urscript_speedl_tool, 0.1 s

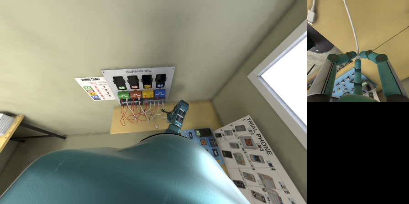R 165 842 346, 12 99 9, 88 -15 44, 13, tips 0 -14 152, 12 7 152, -14 8 151. Base. Head 22 57. Camera 909, 0 84 54, 100 0 0

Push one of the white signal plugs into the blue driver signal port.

speedl(in_tool([0.091, 0.047, -0.132, -0.90, 0.58, -0.56]), a=5)
rq_move(255)
set_thumb([0.000, 0.011, -0.001])
set_index([-0.010, -0.010, -0.010])
set_middle([0.011, -0.010, 0.000])
set_base([0.000, 0.000, 0.00])
set_head([0.00, 0.00])
